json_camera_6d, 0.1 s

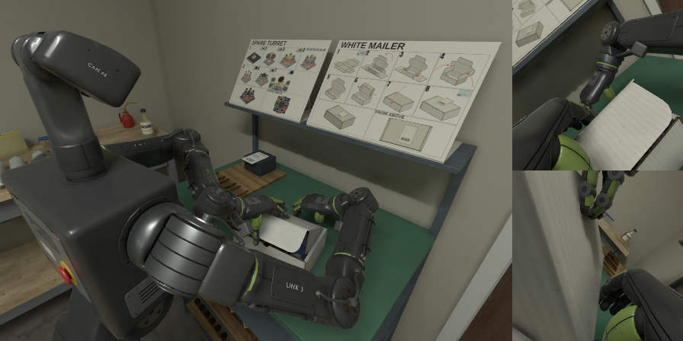R 161 172 849, -21 68 71, -81 -52 26, 43, tips 15 18 125, 21 76 125, 4 76 125, -12 76 122, -28 78 109. L 44 161 714, 31 72 63, -74 59 -31, 96, tips 16 14 123, 21 -103 125, 4 -103 125, -12 -104 122, -28 -103 103. Base. Camera 1501, -1 -88 -48
{"right": {"position": [0.161, 0.172, 0.849], "rotation": [-0.544, 0.519, -0.659, -0.812, -0.522, 0.260], "gripper": 0.043, "thumb": [0.015, 0.018, 0.125], "index": [0.021, 0.076, 0.125], "middle": [0.004, 0.076, 0.125], "ring": [-0.012, 0.076, 0.122], "little": [-0.028, 0.078, 0.109]}, "left": {"position": [0.044, 0.161, 0.714], "rotation": [0.593, 0.370, -0.715, -0.744, 0.591, -0.311], "gripper": 0.096, "thumb": [0.016, 0.014, 0.123], "index": [0.021, -0.103, 0.125], "middle": [0.004, -0.103, 0.125], "ring": [-0.012, -0.104, 0.122], "little": [-0.028, -0.103, 0.103]}, "base": [0.000, 0.000, 0.000]}

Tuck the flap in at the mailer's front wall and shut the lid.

{"right": {"position": [0.160, 0.173, 0.849], "rotation": [-0.540, 0.520, -0.661, -0.815, -0.519, 0.258], "gripper": 0.043, "thumb": [0.015, 0.018, 0.125], "index": [0.021, 0.076, 0.125], "middle": [0.004, 0.075, 0.126], "ring": [-0.012, 0.076, 0.122], "little": [-0.027, 0.078, 0.109]}, "left": {"position": [0.045, 0.161, 0.715], "rotation": [0.595, 0.371, -0.713, -0.743, 0.592, -0.312], "gripper": 0.085, "thumb": [0.014, 0.005, 0.125], "index": [0.021, -0.103, 0.126], "middle": [0.004, -0.104, 0.125], "ring": [-0.012, -0.104, 0.121], "little": [-0.028, -0.103, 0.104]}, "base": [0.000, 0.000, 0.000]}
